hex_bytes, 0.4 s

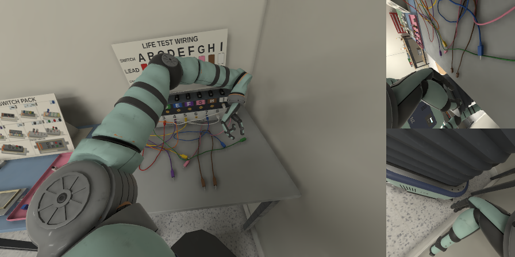R 218 964 -294, 19 88 -44, -23 47 85, 81, tips 13 -10 103, 18 89 104, 3 90 105. L 129 367 337, 37 61 -70, 93 -29 24, 13, tips 13 -21 105, 13 -57 105, 5 -36 62. Base. Head 41 37. Camera 1346, -7 68 73, 99 10 0

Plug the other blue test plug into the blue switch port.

7FE7FE8038008008000008008008008008008008008008007F07C545FA82C5F66FD49800800800800800800800800800800800800800800
